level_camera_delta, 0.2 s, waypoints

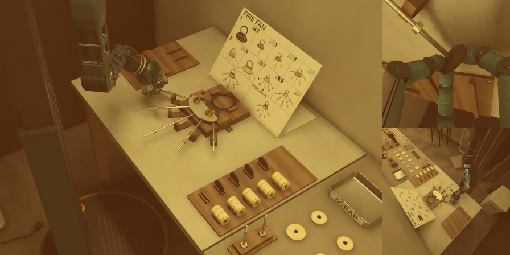R -113 1274 1473, 22 90 39, -97 16 17, 15, tips 0 -11 153, 24 14 152, -7 4 152. Base. Camera 1324, 1 71 70, 100 -1 0

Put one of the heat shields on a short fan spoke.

R504500498500500500486t500510495i500500500m506496496 B500500500
